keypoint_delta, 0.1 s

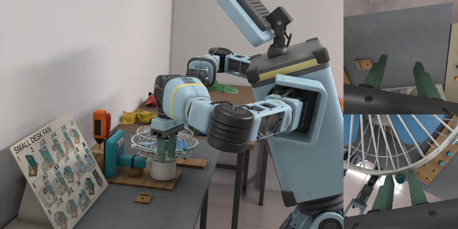R 108 560 1849, 0 100 0, -54 0 84, 24. L 8 502 1400, 0 100 0, -52 0 -85, 46. Base. Camera 734, 1 26 97, 100 -5 0

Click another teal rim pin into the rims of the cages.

R499484504499500500501500501 L500500500 B500500500
